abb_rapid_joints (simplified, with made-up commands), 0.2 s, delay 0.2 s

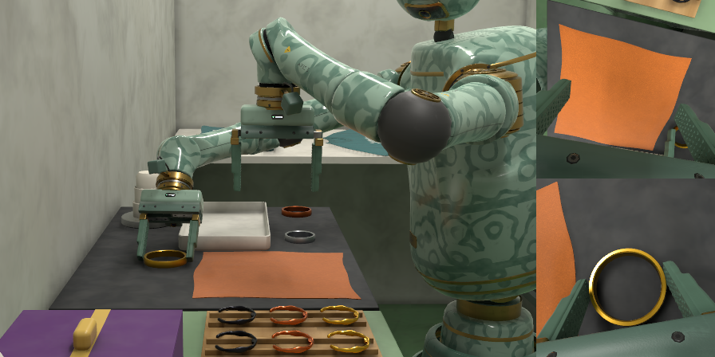R joints 86 -3 -80 44 -95 63 -67, 632 130 820, 7 67 -74, 99 -10 0, 77. L joints 97 61 -65 120 150 -138 21, 444 281 977, 0 0 -100, 100 -2 0, 110. Torso joints 223. Base. Camera 501 1477 1207, -4 -98 -18, -100 4 1
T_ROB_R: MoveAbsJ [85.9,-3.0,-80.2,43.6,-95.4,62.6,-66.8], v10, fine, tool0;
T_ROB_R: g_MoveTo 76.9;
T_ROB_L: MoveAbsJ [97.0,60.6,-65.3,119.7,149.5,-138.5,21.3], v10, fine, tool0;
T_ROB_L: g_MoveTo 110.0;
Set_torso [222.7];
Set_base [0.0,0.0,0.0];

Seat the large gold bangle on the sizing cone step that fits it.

T_ROB_R: MoveAbsJ [90.4,9.4,-81.5,62.3,-100.6,60.6,-46.8], v400, fine, tool0;
T_ROB_R: g_MoveTo 63.2;
Set_base [-0.1,0.1,0.0];
